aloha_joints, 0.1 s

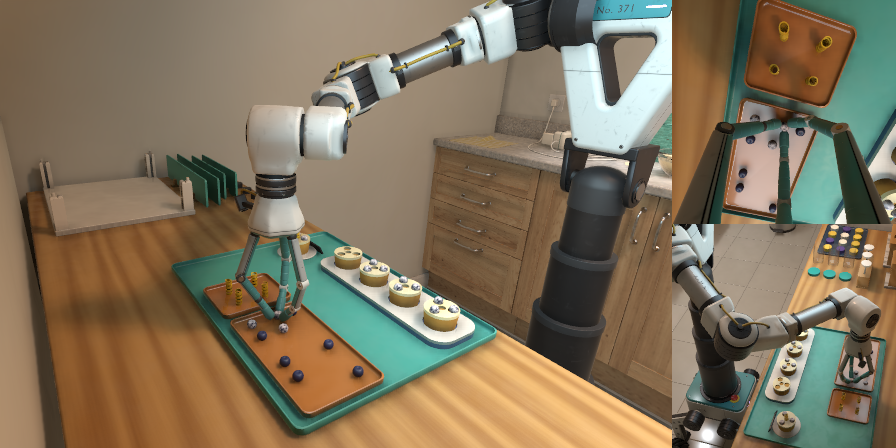R joints 61 36 -77 89 67 -85 -114, 609 -188 23, 0 0 -100, -97 24 0, 11, tips 0 -11 199, 11 6 199, -10 6 199. Torso joints 483. Base. Camera 901 370 414, -55 -76 -35, -82 57 4
[1.067, 0.629, -1.345, 1.561, 1.164, -1.484, -1.997, 0.06, 0.000, -0.011, 0.199, 0.011, 0.006, 0.199, -0.010, 0.006, 0.199, 0.483, 0.000, 0.000, 0.000]

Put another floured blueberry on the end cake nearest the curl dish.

[1.070, 0.680, -1.331, 1.648, 1.177, -1.513, -1.968, 0.00, 0.000, -0.008, 0.198, 0.007, 0.003, 0.198, -0.006, 0.003, 0.198, 0.483, 0.000, 0.000, 0.000]
